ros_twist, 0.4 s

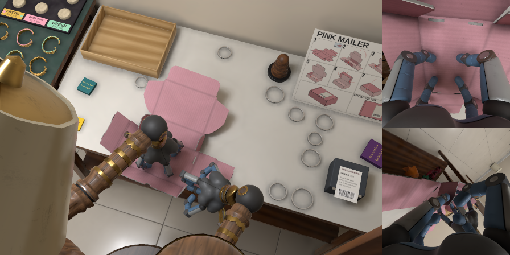R 445 -103 870, 13 69 -71, 13 70 70, 15, tips 0 0 179, 34 0 132, 0 34 132, -34 0 132. L 527 35 822, 0 0 -100, 72 69 0, 76, tips 0 48 179, 48 0 178, 0 -47 179, -48 0 179. Base. Camera 54 -245 2301, 39 13 -91, 30 -95 -1

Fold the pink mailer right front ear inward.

right_twist: {linear: {x: -0.037, y: 0.078, z: -0.057}, angular: {x: 0.00, y: 0.00, z: 0.00}}
right_gripper: {position: 0.014}
right_thumb: {thumb_x: 0.000, thumb_y: 0.003, thumb_z: -0.002}
right_index: {index_x: 0.000, index_y: 0.000, index_z: 0.000}
right_middle: {middle_x: 0.000, middle_y: 0.000, middle_z: 0.000}
right_ring: {ring_x: 0.000, ring_y: 0.000, ring_z: 0.000}
left_twist: {linear: {x: 0.000, y: 0.000, z: 0.000}, angular: {x: 0.00, y: 0.00, z: 0.00}}
left_gripper: {position: 0.076}
left_thumb: {thumb_x: 0.000, thumb_y: 0.000, thumb_z: 0.000}
left_index: {index_x: 0.000, index_y: 0.000, index_z: 0.000}
left_middle: {middle_x: -0.001, middle_y: 0.002, middle_z: 0.002}
left_ring: {ring_x: 0.000, ring_y: 0.000, ring_z: 0.000}
cmd_vel: {linear: {x: 0.000, y: 0.000}, angular: {z: 0.000}}
